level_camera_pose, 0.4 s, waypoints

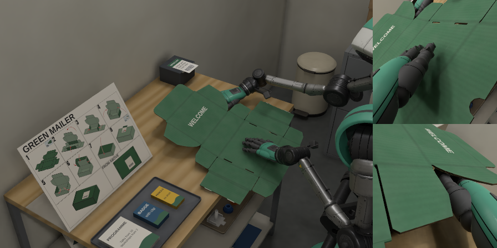R 137 1181 1610, -39 90 -18, -82 -43 -38, 28, tips 56 104 74, 26 141 100, 4 153 102, -18 144 97, -40 121 88. L 280 1188 1332, -15 96 22, 52 27 -81, 32, tips 55 -104 75, 27 -144 96, 4 -157 97, -18 -147 95, -39 -121 88. Base. Camera 1954, 0 60 80, 100 1 0
R534795652461590482418457462028t500500500i500500500m500500500r500500500l500500500 L570797583485596522552527419032t500500500i500500500m500500500r500500500l500500500 B500500500

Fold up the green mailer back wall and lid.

R538785645469591471427458446029i500502497l499502497 L570801583486597521552525418029i500501501m501504505r500503503l500498497
